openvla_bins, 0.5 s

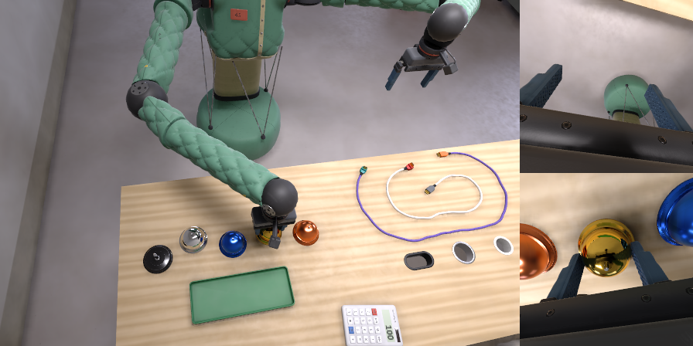R 29 161 916, -8 50 86, -98 12 -16, 63. L 452 -273 972, -8 50 86, -98 12 -16, 110. Camera 901, 8 -50 -86

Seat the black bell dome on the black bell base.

128 128 129 128 128 128 199 128 128 128 128 128 128 255
